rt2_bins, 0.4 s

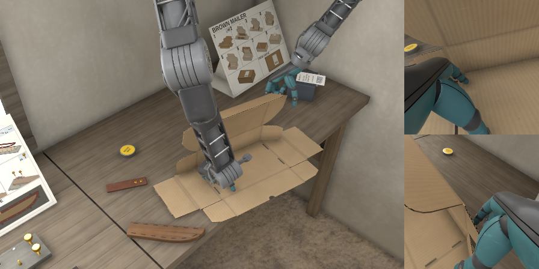R -26 -128 190, -37 11 -92, 78 58 -24, 49, tips 15 3 125, 15 90 125, 6 43 74, -10 40 66. L -86 137 11, 10 -36 -93, -98 -22 -2, 73, tips 19 13 121, 15 -106 123, 6 -43 74, -10 -40 66. Base. Camera -852 627 966, 67 -37 -65, -48 -88 1

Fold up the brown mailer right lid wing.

0 179 130 124 139 143 124 125 128 128 128 128 128 128 128 129 128 128 128 128 128 128 128 128 128 128 100 128 128 129 128 128 128 128 128 128 128 128 128 128 128 128
